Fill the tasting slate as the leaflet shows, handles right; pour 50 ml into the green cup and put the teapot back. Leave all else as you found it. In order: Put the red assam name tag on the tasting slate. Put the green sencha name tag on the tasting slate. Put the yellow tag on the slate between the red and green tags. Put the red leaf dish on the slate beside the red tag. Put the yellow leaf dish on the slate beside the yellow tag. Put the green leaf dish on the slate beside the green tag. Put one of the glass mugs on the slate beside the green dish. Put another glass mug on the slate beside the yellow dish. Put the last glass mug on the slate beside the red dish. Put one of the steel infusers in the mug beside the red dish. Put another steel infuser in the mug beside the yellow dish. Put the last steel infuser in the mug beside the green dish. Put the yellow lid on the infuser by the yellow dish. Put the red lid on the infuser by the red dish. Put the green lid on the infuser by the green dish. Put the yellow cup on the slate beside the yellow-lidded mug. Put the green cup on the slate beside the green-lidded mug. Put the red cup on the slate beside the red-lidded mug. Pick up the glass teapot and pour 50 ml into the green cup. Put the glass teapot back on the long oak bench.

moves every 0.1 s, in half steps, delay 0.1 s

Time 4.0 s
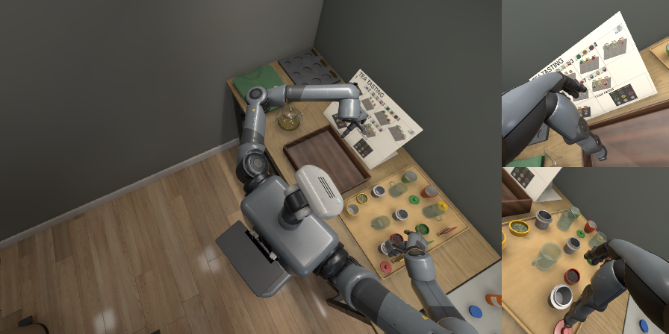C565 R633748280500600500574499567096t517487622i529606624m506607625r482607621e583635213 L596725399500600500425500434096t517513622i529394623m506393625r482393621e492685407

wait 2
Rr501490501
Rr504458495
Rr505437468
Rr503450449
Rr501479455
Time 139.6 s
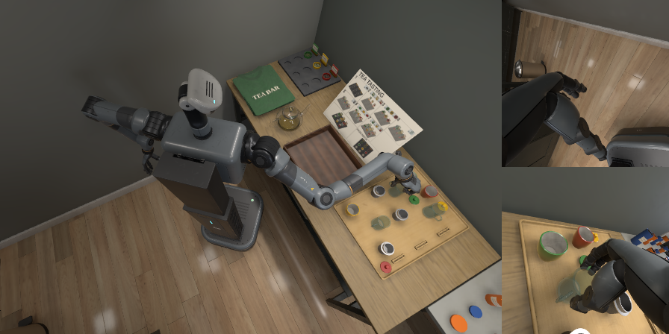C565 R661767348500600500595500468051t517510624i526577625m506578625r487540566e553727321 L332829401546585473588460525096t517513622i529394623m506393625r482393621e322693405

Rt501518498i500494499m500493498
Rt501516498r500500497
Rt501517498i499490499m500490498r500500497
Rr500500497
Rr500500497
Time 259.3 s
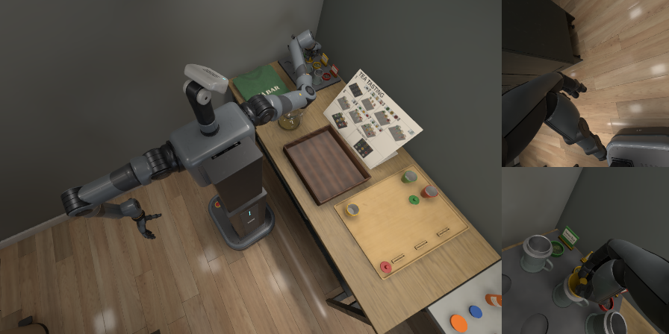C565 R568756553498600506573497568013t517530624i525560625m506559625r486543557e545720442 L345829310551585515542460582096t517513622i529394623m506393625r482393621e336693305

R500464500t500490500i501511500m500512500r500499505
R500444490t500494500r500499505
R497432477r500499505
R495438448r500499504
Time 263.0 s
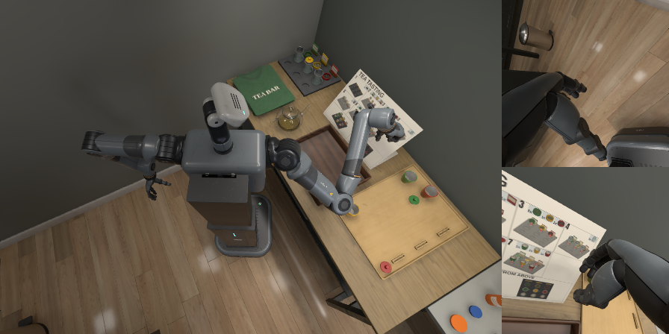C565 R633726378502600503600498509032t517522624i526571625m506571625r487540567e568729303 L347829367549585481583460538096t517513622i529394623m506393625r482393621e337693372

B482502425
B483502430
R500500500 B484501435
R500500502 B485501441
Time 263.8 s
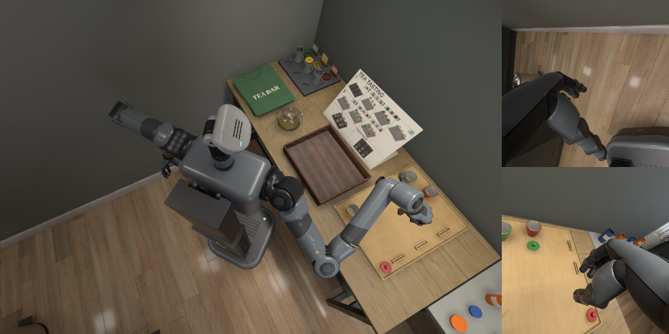C565 R634726299503600502596498472032t517522624i526571625m506571625r487540567e548729256 L364829394539585464592460505096t517513622i529394623m506393625r482393621e355693401

L500500498 B495501480
B498501489
R501500504 L498500498
hold
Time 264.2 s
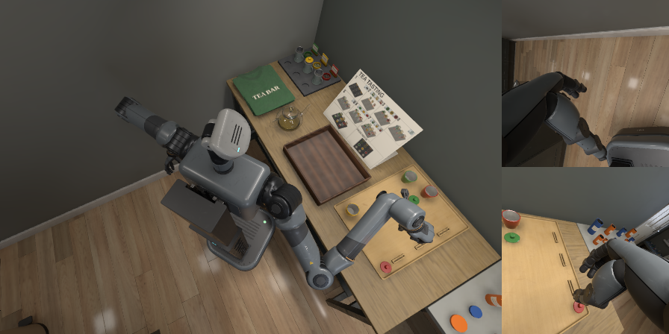C565 R632726289503600502595498467032t517522624i526571625m506571625r487540567e545729252 L367829397537585462592460500096t517513622i529394623m506393625r482393621e358693404

hold
hold
hold
R500512490 B500500500
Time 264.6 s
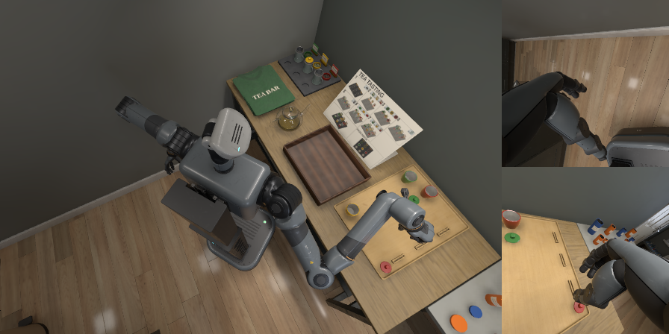C565 R632727290503600502595498467032t517522624i526571625m506571625r487540567e545729252 L367829397537585462592460501096t517513622i529394623m506393625r482393621e358693404

R498528478
R497546464
R497558454498498502500
R497570444
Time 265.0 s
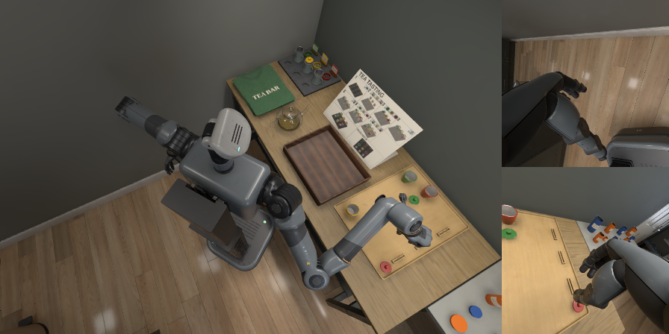C565 R632734285502600502595498468032t517522624i526571625m506571625r487540567e537732251 L367829397537585462592460501096t517513622i529394623m506393625r482393621e358693404

R496578438
R496582436500498502500
R496580436498498502500e447508492
R496578440
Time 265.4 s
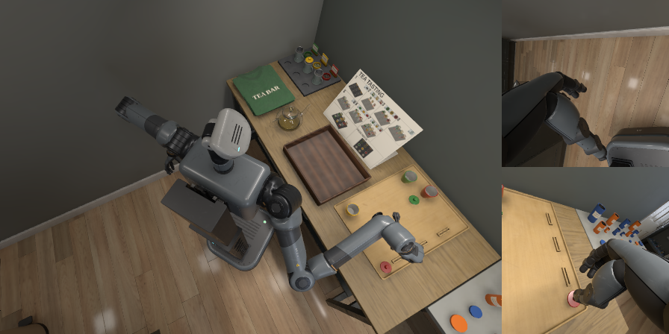C565 R631750271501600501595500469032t517522624i526571625m506571625r487540567e526735249 L367829397537585462592460501096t517513622i529394623m506393625r482393621e358693404

R495576444498498500500
R496570460
R497562476
R500548490
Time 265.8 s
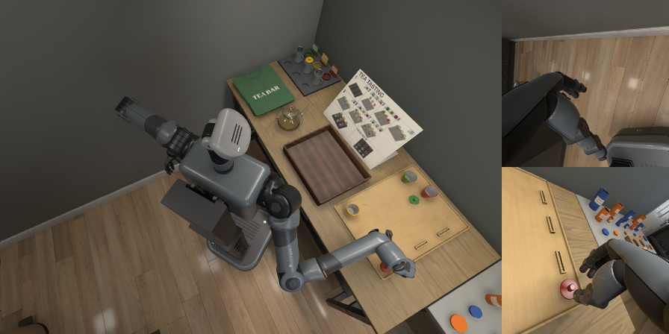C565 R631766261500600500595500470032t517522624i526571625m506571625r487540567e519738250 L367829397537585462592460501096t517513622i529394623m506393625r482393621e358693404

R499534496
R500518498
hold
hold
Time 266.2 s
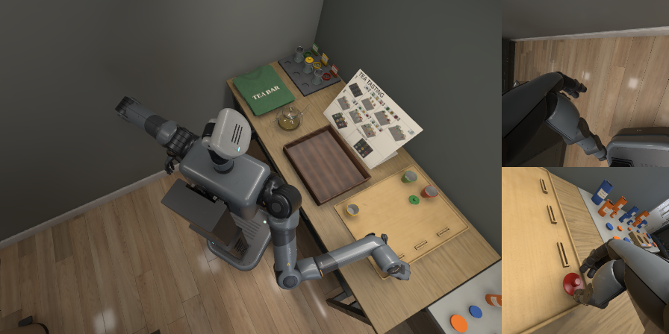C565 R631772260500600500595500470032t517522624i526571625m506571625r487540567e518739251 L367829397537585462592460501096t517513622i529394623m506393625r482393621e358693404

hold
R500500502
hold
R501500504
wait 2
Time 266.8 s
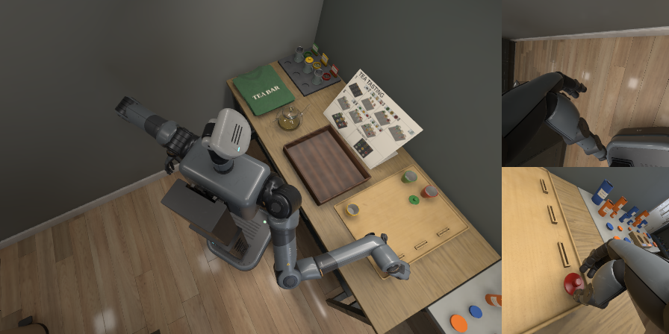C565 R631772261500600500595500470032t517522624i526571625m506571625r487540567e519739251 L367829397537585462592460501096t517513622i529394623m506393625r482393621e358693404

hold
R504510499
R508522498
R506526499
R502524500
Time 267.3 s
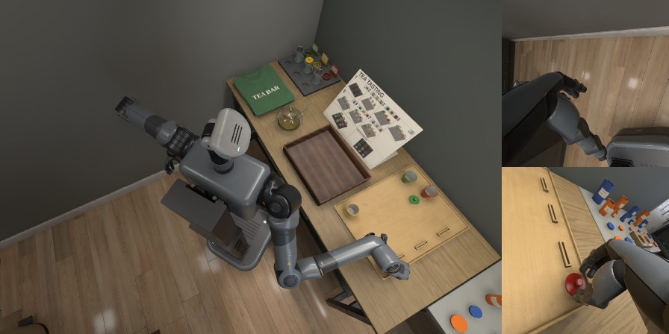C565 R632775261500600500595500470032t517522624i526571625m506571625r487540567e519740252 L367829397537585462592460501096t517513622i529394623m506393625r482393621e358693404

R500516500
hold
hold
hold
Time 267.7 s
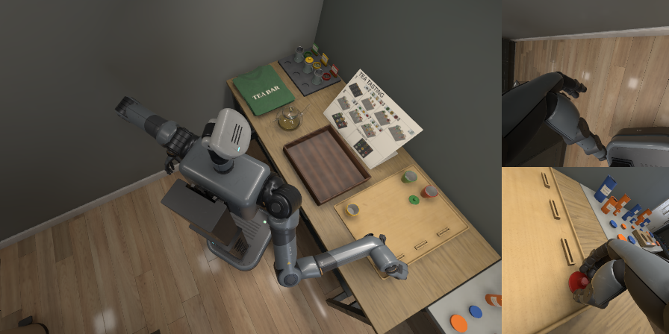C565 R632778261500600500595500470032t517522624i526571625m506571625r487540567e519741253 L367829397537585462592460501096t517513622i529394623m506393625r482393621e358693404

hold
hold
R500498498
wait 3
Rt500506500i499492500m500495500
hold
Rt500506500i499492499m500495500
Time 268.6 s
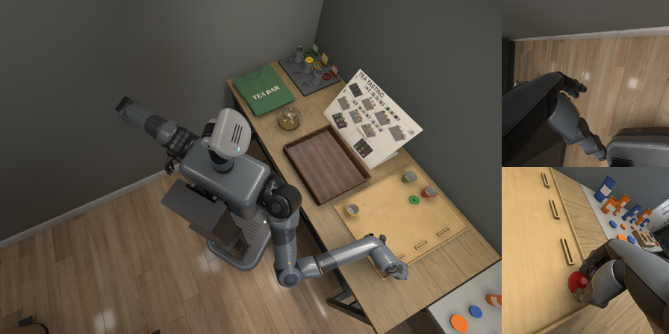C565 R632778260500600500595500470023t517527624i525566625m506567625r487540567e519741253 L367829397537585462592460501096t517513622i529394623m506393625r482393621e358693404

Rt500505500i499492499m500495500
Rt500505500i499493500m500495500
Rt500505500m500495500
Rt500501500i500499500m500495500
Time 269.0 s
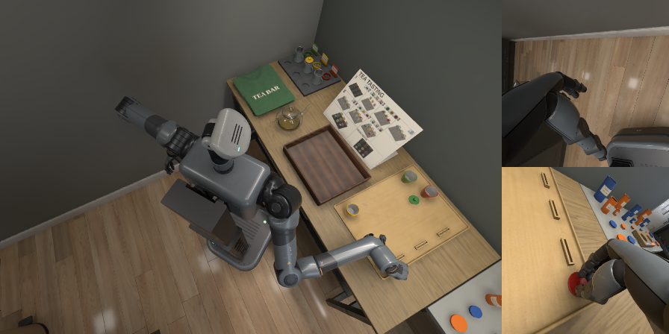C565 R632778260500600500595500470012t517531624i525559626m506561625r487540567e519741253 L367829397537585462592460501096t517513622i529394623m506393625r482393621e358693404

Rm500495500
Rm500494500
Rm500494499
Rt501505499i500497499m500499499
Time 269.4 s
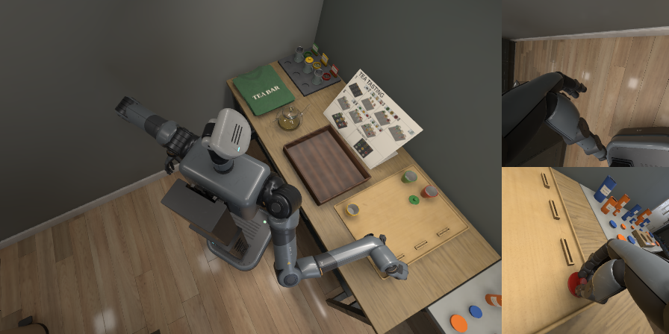C565 R632778260500600500595500470010t516530624i525559625m506556625r487540567e519741253 L367829397537585462592460501096t517513622i529394623m506393625r482393621e358693404

Rt501512497i500494498m500498498r500500498
Rt501515496i499493498m500496498r500500497
Rt501513496m500495498r500500497
Rm500494497r500500497
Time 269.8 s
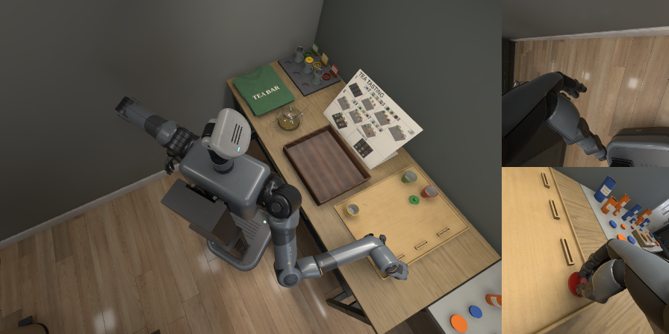C565 R632778260500600500595500470007t516533624i524558625m506556625r487540564e519741253 L367829397537585462592460501096t517513622i529394623m506393625r482393621e358693404

Ri499492497r500500497
Rt502512496r500500497
Rt502513496r500500497
Rr500500497
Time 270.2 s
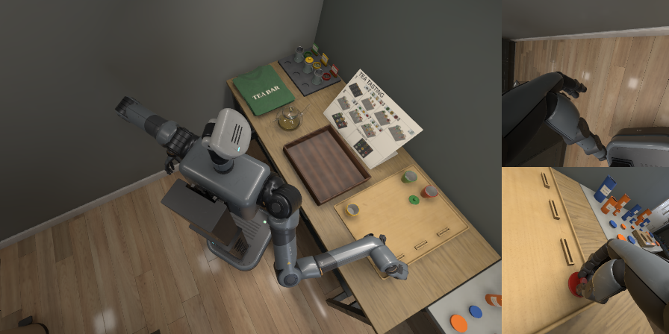C565 R632778260500600500595500470007t516533624i524558625m506556624r487540560e519741253 L367829397537585462592460501096t517513622i529394623m506393625r482393621e358693404

R500492500t502514496
R500476500r500501498
R502456508i499492497
R500440520500498500500t502515495r500501499e513482485
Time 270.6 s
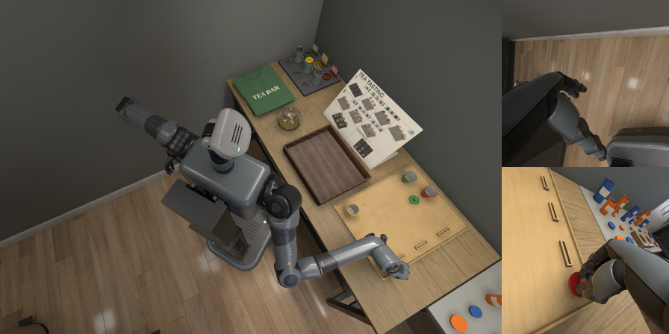C565 R632773261500600500595500470007t516533624i524558625m506556624r487541558e520740252 L367829397537585462592460501096t517513622i529394623m506393625r482393621e358693404

R498438543500496500500i499491497m500494497r500501499
R495448570500492502500r500501499
R493460591500490502500t502515495r500501499
R493468599500490500500t502516495i499490497m500493497
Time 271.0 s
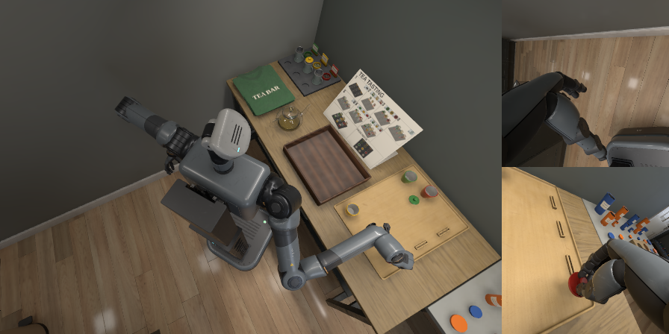C565 R631762274500600500597500475007t516534623i524558625m506556624r486543556e524738251 L367829397537585462592460501096t517513622i529394623m506393625r482393621e358693404

R493472599502490500500
R493474601502490500500i499490496e537502513
R493474601500490500500
R493474601500490500500
